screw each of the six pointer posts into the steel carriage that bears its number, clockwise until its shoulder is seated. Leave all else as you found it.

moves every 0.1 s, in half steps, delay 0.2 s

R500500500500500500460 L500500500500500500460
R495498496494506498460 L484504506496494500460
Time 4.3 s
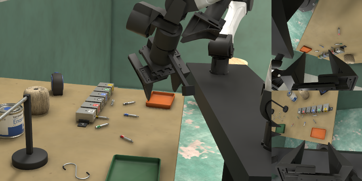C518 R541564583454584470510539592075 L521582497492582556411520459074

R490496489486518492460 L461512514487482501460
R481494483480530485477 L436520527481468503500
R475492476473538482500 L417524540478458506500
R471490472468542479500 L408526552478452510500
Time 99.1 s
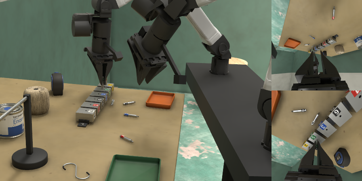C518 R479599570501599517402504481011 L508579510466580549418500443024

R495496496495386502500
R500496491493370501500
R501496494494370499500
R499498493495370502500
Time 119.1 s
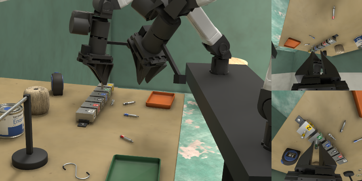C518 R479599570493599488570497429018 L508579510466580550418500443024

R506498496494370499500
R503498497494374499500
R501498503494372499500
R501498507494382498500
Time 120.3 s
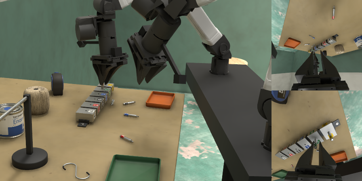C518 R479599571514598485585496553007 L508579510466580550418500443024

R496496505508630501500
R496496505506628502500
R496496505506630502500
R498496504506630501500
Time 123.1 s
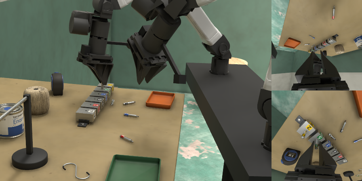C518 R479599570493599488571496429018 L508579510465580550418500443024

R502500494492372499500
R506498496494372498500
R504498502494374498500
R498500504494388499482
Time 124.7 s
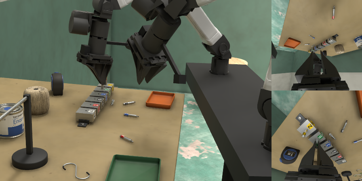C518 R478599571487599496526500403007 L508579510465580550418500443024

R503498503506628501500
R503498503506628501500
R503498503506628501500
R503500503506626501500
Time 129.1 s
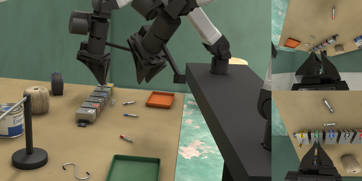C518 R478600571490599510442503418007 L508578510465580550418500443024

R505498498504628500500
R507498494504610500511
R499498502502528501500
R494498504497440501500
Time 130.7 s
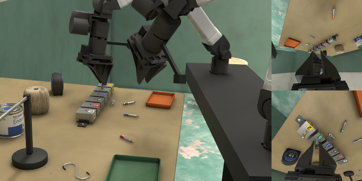C518 R479599571494599487577496437018 L508578510465580550418499443024

R501498494492372499500
R502498496492374499500
R497500501494374499500
R496500505494390499482
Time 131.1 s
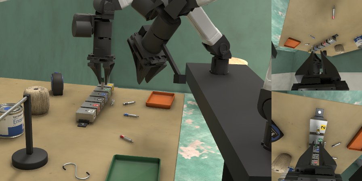C518 R479599571507598484599494508018 L508578510465580550418499443024

R498500495497470501500
R502500490500560500500
R498500499504614502500
R498500506504626502500
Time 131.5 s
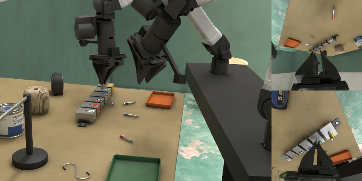C518 R479599571513598486586496551007 L508578510465580550418499443024

R497500503504626502500
R496500500504628502500
R494498499504630502500
R493498501504630502500
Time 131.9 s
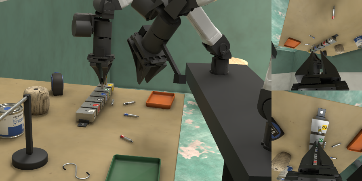C518 R478599571499599484595496469007 L508578510465580550418499443024

R493498501506630502500
R493498501506628502500
R497498503506628502500
R498498504506628502500
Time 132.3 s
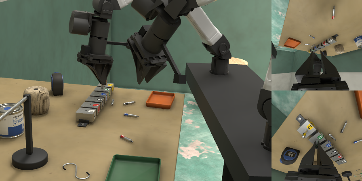C518 R478599571488599494536499407007 L508578510465580550418499443024

R498500504506628501500
R500500504506630501500
R499498506508630501500
R500498504508630501500
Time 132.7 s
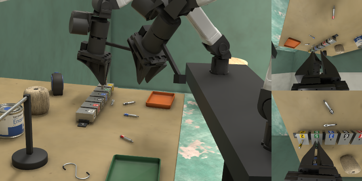C518 R478599571490599510443503418007 L508578510465580550418499443024

R504498502506626501500
R504498500504612500511
R498500504502530501500
R494500508499438502500
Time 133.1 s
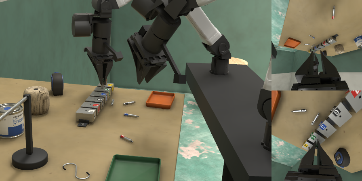C518 R479599570502599517401504489017 L508578510465580550418499443024

R496498498495386502500
R499498493494374499500
R500500496496372500500
R499500497495372502500
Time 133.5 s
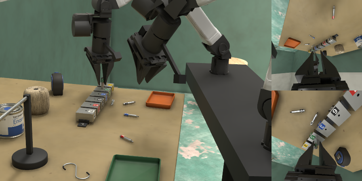C518 R478599570494599514417503444018 L508578510465580550418499443024

R498500495495370502500
R502502494496370500500
R506502496494372498500
R506502496494372498500
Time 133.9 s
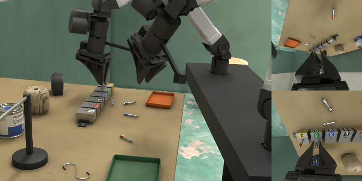C518 R478599570486599501491500400018 L508578510465580550418499443024

R505502498494372499500
R503502497494374499500
R505502498494372498500
R508500497494370498500
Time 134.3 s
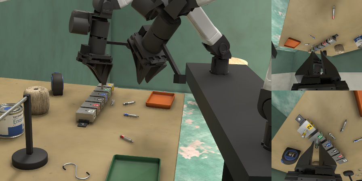C518 R478599570492599488570497429018 L508578510465580550418499443024

R504500495492374499500
R502500494492376499500
R502498501494376499500
R499498506496380500500
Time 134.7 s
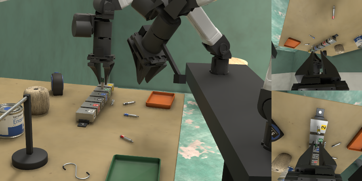C518 R479600571508598483598495519018 L508578510465580550418499443024

R500498504496420498500
R501498503498466499500
hold
hold
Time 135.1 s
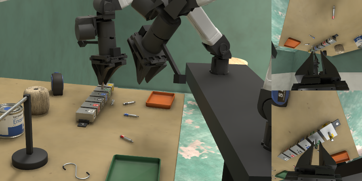C518 R479600571517598488573495568018 L508578510465580550418499443024

R497498497502550501482
R496498489503598503500
R491498496505624504500
R493498506506628502500
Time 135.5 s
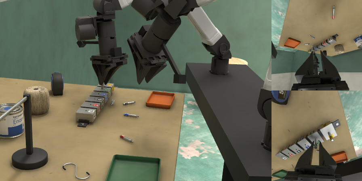C518 R479600570512598485590496543007 L508578510465580550418499443024

R495498502506630502500
R495498502506628502500
R495498502506628502500
R495498502504628502500
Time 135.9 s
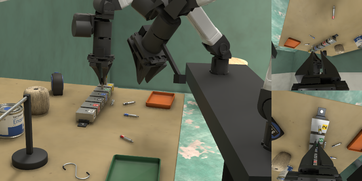C518 R478600571498599484595496468007 L508578510465580550418499443024

R497498503504628502500
R496498505506626502500
R498498506506626501500
R502498505506630501500
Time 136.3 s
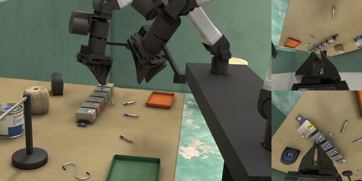C518 R478600571488599494536499407007 L508578510465580550418499443024

R502498505506628501500
R502498505506628501500
R502498505506628501500
R502498505506628501500
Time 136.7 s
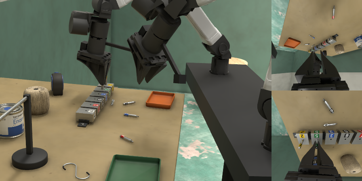C518 R478600571489599509451502413007 L508578510465580550418499443024

R504498500504628500500
R504498495504610500511
R499498502502534501500
R493498506499450502500
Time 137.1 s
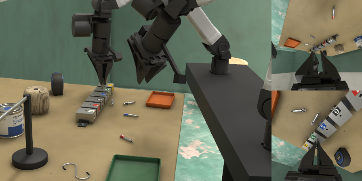C518 R479600571502598517401504489017 L508578510465580550418499443024

R495498496495396502500
R498498488493384501500
R499498493495386502500
R498498495496386500500
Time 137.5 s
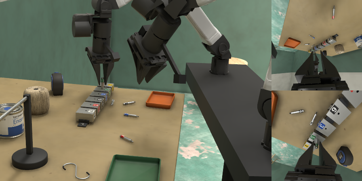C518 R478600570495599515414503449018 L508578510465580550418499443024

R500498496496384500500
R498498495496384500500
R496500494495384502500
R498500495493386501500
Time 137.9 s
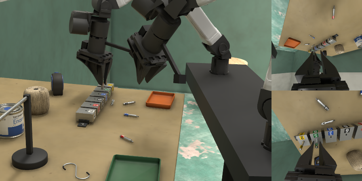C518 R478599570488599504475501403018 L508578510465580550418499443024

R502502496494386499500
R505502498494384498500
R506502496496386498500
R503502497496400500482
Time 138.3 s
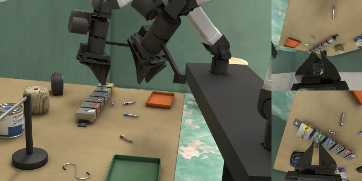C518 R478599570489599491551498414018 L508578510465580550418499443024

R496502500497474501500
R495500507502556501500
R495500502504604502500
R497500503504614502500
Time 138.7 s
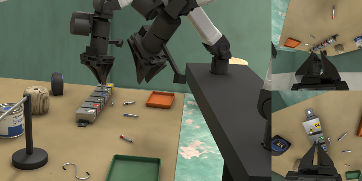C518 R478599571494599486580497440007 L508578510465580550418499443024

R498500504504618502500
R500500504506614501500
R502500505506616501500
R502500505504616500500
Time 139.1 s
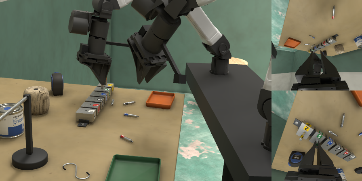C518 R478599571487599499507500400007 L508578510465580550418499443024

R502500505504616500500
R502500505506616501500
R501500507506616501500
R502502505506616501500
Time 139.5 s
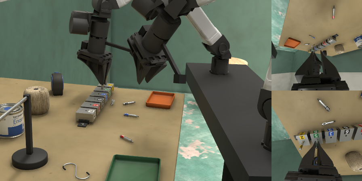C518 R478599571491599512434503425007 L508578510465580550418499443024

R504500500504614500500
R506500496504608500500
R503500497503574499500
R503500497
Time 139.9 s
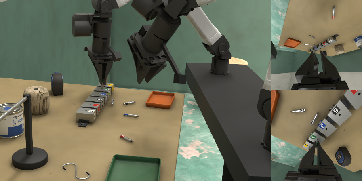C518 R479599571501598517402504482007 L508578510465580550418499443024

hold
hold
R502500496498504499515 L501496498499500502492
hold
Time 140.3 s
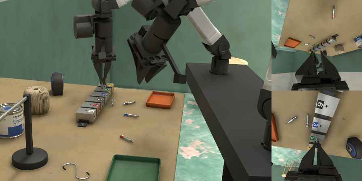C518 R479599571505598518400504503007 L508578510465580550418499443024

R502500494
hold
R502488496
R498464495499502502500
